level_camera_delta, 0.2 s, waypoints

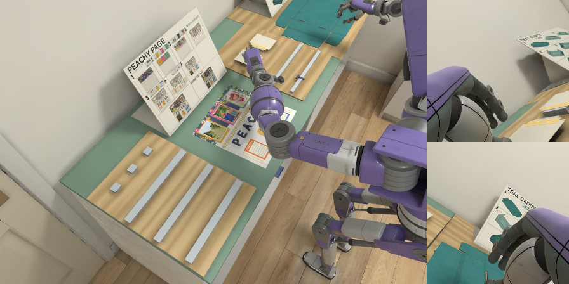R 576 812 1236, -40 86 31, -68 -51 53, 20, tips 15 29 124, 24 64 125, 6 65 125, -10 40 66. L 158 882 1041, -11 70 71, 21 71 -67, 20, tips 15 -29 124, 23 -64 125, 6 -64 125, -10 -40 66. Base. Camera 947, 0 82 57, 100 0 0

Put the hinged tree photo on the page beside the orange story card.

R500500500500500500499t500500500i500500500m500500500r500500500 L499512503502501493499t500500500i500501500m500500500r500500500 B500500500
